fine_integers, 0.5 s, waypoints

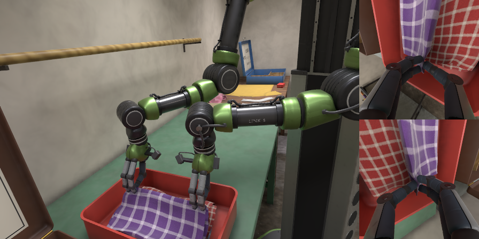R 572 -219 98, 42 28 -86, 72 47 51, 0, tips 0 -11 143, 12 4 145, -12 4 146. L 448 -31 98, 43 28 -86, -72 -47 -51, 0, tips 0 16 144, 12 -1 146, -12 0 145. Base. Camera 711 384 521, -46 -83 -33, -85 51 -10
57203,-21898,9844,13301,24758,6780,0,0,-1117,14313,1152,392,14482,-1151,383,14565,44799,-3120,9783,-23307,12546,-3431,0,0,1578,14425,1152,-78,14564,-1151,-16,14459,0,0,0

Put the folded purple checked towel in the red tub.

54810,-23312,8077,13689,25481,5432,0,0,1518,12805,1151,-1499,13367,-1152,-1828,13270,42482,-4512,8036,-24311,13065,-2852,0,0,-1279,12791,1151,2189,13171,-1151,1959,13239,0,7,2
